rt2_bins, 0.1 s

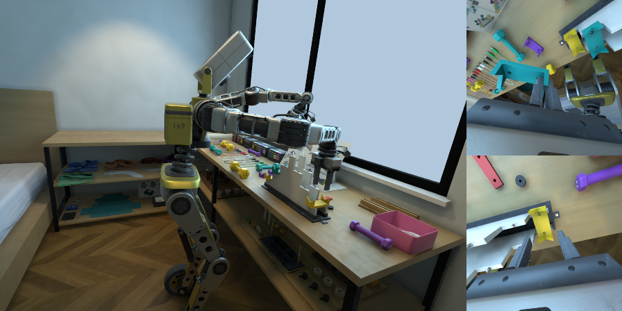R 481 -309 148, -1 0 -100, 14 -99 0, 52. L 503 75 292, -31 28 -91, -66 -75 0, 7. Base. Camera -121 -1047 471, 28 93 -25, 96 -27 8

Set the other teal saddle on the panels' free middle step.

0 128 128 128 128 128 128 135 128 128 128 128 128 128 254 128 128 122
